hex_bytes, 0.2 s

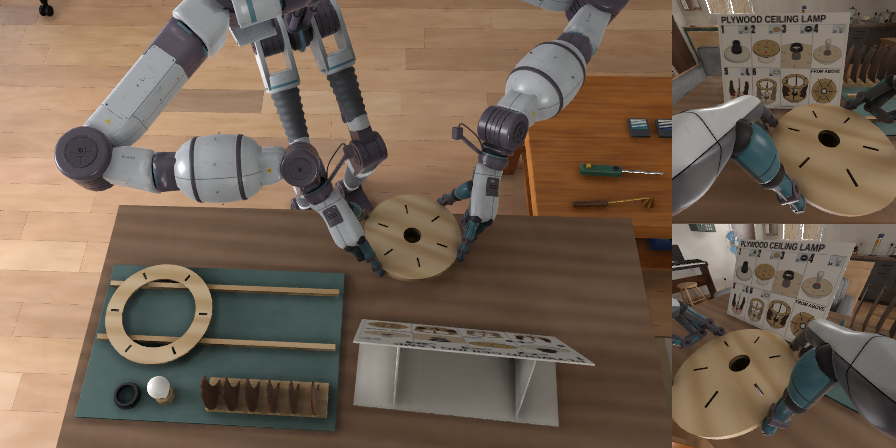R 27 1312 725, 48 87 9, 19 0 -98, 87, tips 22 -14 152, 21 133 151, 8 54 93. L 209 1316 761, -49 87 -10, -21 -1 98, 88, tips 20 15 151, 21 -132 152, 8 -54 93. Base. Camera 1394, -4 86 51, 100 4 0

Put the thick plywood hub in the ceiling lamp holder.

7DE7FA83180080080065A8008008008008008008008008007E77FF83580080080064B800800800800800800800800800800800800
